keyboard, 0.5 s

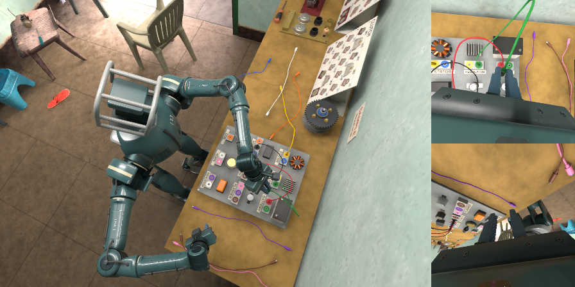R -153 1099 47, -6 87 49, -90 17 -41, 27. L 115 1026 195, 40 87 -29, -57 -1 -82, 10. Base. Camera 1231, -8 93 36, 100 9 0

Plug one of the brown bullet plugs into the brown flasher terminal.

R> a84 f63 s33 i15 e8 j11 L> a1 f94 s44 k7 q8 l12 x10
